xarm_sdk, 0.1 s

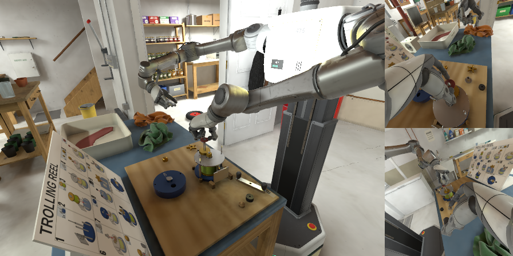R 537 -292 212, -71 41 -57, 50 87 0, 21, tips 15 24 122, 17 77 124, 7 47 80, -11 43 71. L 544 9 153, -26 -21 -94, -70 71 3, 14, tips 16 -30 123, 19 -71 124, 7 -48 68, -11 -47 60. Base. Camera 852 558 498, -39 -82 -43, -89 44 -4
right.set_servo_cartesian([537.2, -292.1, 211.7, 179.8, -55.0, 150.2])
right.set_gripper_position(175)
right.move_thumb(15.4, 24.5, 122.0)
right.move_index(16.9, 77.1, 123.8)
right.move_middle(6.7, 47.1, 79.9)
right.move_ring(-10.9, 43.3, 71.3)
left.set_servo_cartesian([543.6, 9.4, 152.8, 178.2, -19.4, -134.9])
left.set_gripper_position(115)
left.move_thumb(16.2, -29.7, 122.5)
left.move_index(18.6, -71.4, 123.8)
left.move_middle(6.9, -48.5, 67.6)
left.move_ring(-10.8, -46.8, 60.1)
base.move(0.0, 0.0, 0.0)

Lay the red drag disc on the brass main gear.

right.set_servo_cartesian([537.4, -292.0, 211.6, 179.9, -55.0, 150.2])
right.move_thumb(15.9, 24.3, 122.1)
right.move_index(17.0, 77.4, 123.8)
right.move_middle(6.7, 47.1, 80.0)
right.move_ring(-10.9, 43.9, 71.2)
left.set_servo_cartesian([543.3, 9.3, 149.5, 178.3, -19.4, -134.9])
left.set_gripper_position(0)
left.move_thumb(18.2, -44.7, 117.5)
left.move_index(20.6, -56.5, 117.5)
left.move_middle(7.0, -48.3, 67.3)
left.move_ring(-10.8, -46.9, 60.1)
